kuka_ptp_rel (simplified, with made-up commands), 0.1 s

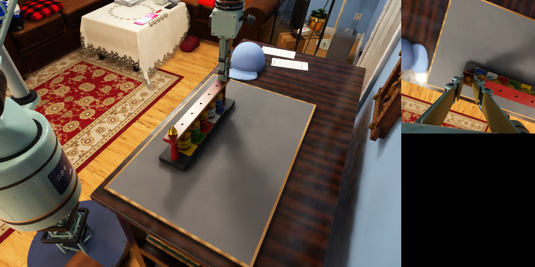R joints -24 33 104 0 43 -138, 713 300 165, 0 0 -100, -31 -95 0, 27. Torso joints 186. Camera 622 -562 707, 0 70 -71, 100 0 0

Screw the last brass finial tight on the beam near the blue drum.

PTP_REL {A1 0.01, A2 0.00, A3 0.01, A4 -0.03, A5 0.02, A6 8.47}
GRIP(18.5)
